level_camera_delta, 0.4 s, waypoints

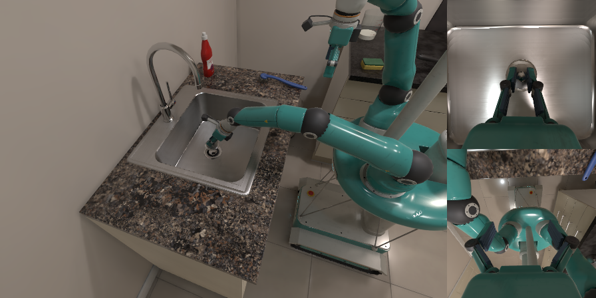R 309 389 634, 0 100 0, 34 0 94, 96. L -106 758 671, -51 83 22, 40 0 92, 19. Camera 1583, -5 77 63, 100 6 0

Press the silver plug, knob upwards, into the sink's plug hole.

R501500500 L499503501500500500481
